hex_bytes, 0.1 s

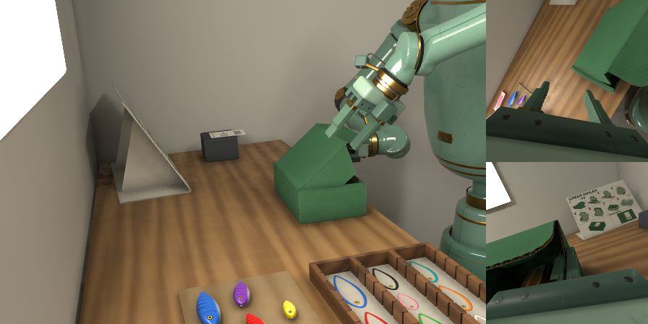R 166 354 1294, -99 -3 -10, -11 8 99, 2. L 187 263 1015, -62 77 17, 74 49 47, 66. Base. Camera 466, -2 28 96, 100 7 0

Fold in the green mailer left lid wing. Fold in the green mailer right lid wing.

800800800800800800FF88D784F7A676077E8D561B800800800
